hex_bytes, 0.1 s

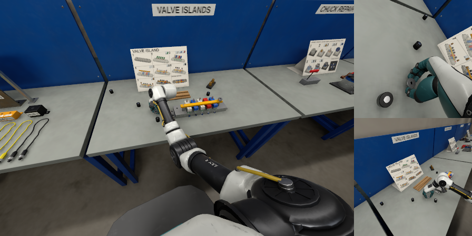R -129 555 555, 0 100 0, -79 0 62, 20, tips 15 30 125, 24 65 126, 6 64 125, -10 40 65, -22 39 59. Base. Head -23 46. Camera 571, 1 74 67, 100 -2 0

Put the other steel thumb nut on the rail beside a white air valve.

8008047F4800800800F998078277F38007ED7FA8007ED7F9800800800800800800800800800800800
